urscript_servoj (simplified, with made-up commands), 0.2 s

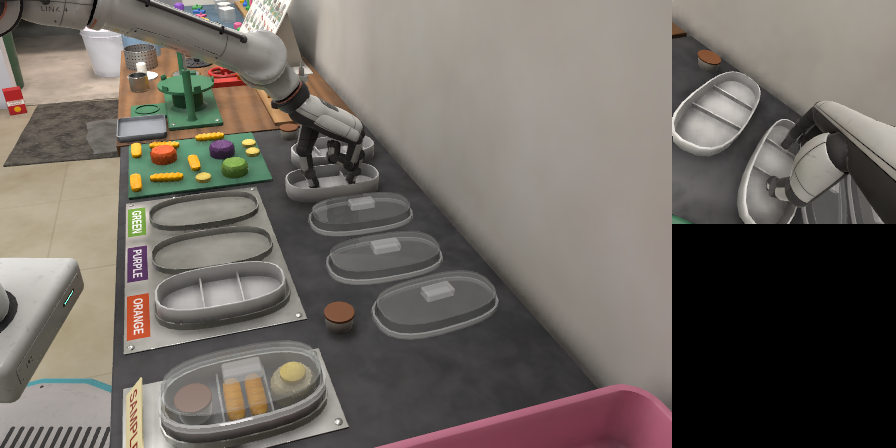R joints -29 21 94 -26 34 17, 672 323 23, 1 0 -100, 97 26 1, 35, tips 21 27 176, 22 104 178, 9 63 89, -14 60 80, -31 59 72. Torso joints 320. Base. Camera 666 -704 563, 1 84 -54, 100 -1 1
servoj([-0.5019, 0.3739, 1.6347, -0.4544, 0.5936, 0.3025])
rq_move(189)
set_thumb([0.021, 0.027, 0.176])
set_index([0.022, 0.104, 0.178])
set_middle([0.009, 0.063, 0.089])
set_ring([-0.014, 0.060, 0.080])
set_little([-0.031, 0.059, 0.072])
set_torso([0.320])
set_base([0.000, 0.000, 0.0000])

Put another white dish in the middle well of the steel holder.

servoj([-0.5016, 0.3654, 1.6319, -0.4515, 0.6061, 0.2920])
rq_move(218)
set_thumb([0.022, 0.037, 0.175])
set_index([0.022, 0.095, 0.177])
set_ring([-0.015, 0.060, 0.079])
